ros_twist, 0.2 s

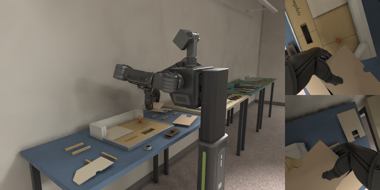R 505 -169 136, -32 64 -70, 31 -63 -71, 61, tips 13 3 105, 18 77 106, 3 76 105, -10 77 102, -23 78 91. L 441 -38 138, 34 -72 -61, 28 -54 79, 62, tips 13 -2 105, 17 -77 105, 3 -77 105, -11 -77 103, -23 -78 90. Base. Camera -605 1147 527, 67 -71 -19, -73 -68 -2

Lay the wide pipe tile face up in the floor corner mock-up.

right_twist: {linear: {x: 0.013, y: -0.086, z: -0.004}, angular: {x: -0.03, y: 0.00, z: -0.09}}
right_gripper: {position: 0.061}
right_thumb: {thumb_x: 0.000, thumb_y: 0.000, thumb_z: 0.000}
right_index: {index_x: 0.000, index_y: 0.000, index_z: 0.000}
right_middle: {middle_x: 0.000, middle_y: 0.000, middle_z: 0.000}
right_ring: {ring_x: 0.000, ring_y: 0.000, ring_z: 0.000}
right_little: {little_x: 0.000, little_y: 0.000, little_z: 0.000}
left_twist: {linear: {x: 0.029, y: -0.080, z: 0.003}, angular: {x: -0.03, y: -0.01, z: -0.11}}
left_gripper: {position: 0.061}
left_thumb: {thumb_x: 0.000, thumb_y: 0.000, thumb_z: 0.000}
left_index: {index_x: 0.000, index_y: 0.000, index_z: 0.000}
left_middle: {middle_x: 0.000, middle_y: 0.000, middle_z: 0.000}
left_ring: {ring_x: 0.000, ring_y: 0.000, ring_z: 0.000}
left_little: {little_x: 0.000, little_y: 0.000, little_z: 0.000}
cmd_vel: {linear: {x: -0.040, y: 0.034}, angular: {z: 0.12}}
